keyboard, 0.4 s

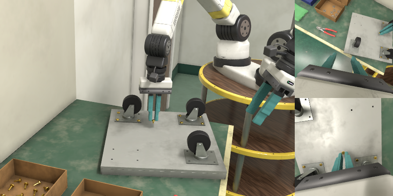R 54 583 1171, 0 100 -6, -100 0 -10, 11. L 323 427 905, -41 91 -1, -2 0 100, 56. Camera 655, 2 40 92, 100 -6 0

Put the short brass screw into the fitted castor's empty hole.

R> r3 w84 x11
